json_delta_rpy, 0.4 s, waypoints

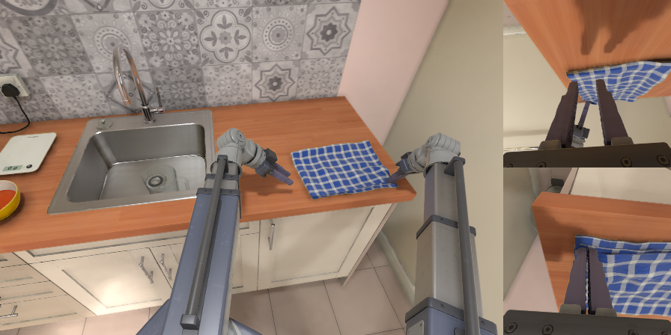R 800 26 927, 26 26 -93, -71 71 1, 2. L 552 295 981, 51 -50 -70, 70 71 0, 24. Camera 23 49 1611, 56 41 -71, 59 -81 0

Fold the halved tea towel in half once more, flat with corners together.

{"right": {"position": {"x": -6.6, "y": -5.7, "z": 9.3}, "rotation": {"roll": 4.9, "pitch": -4.0, "yaw": -0.2}, "grip": 0.07}, "left": {"position": {"x": 1.8, "y": 0.2, "z": -1.0}, "rotation": {"roll": 0.1, "pitch": 0.2, "yaw": 0.0}}}
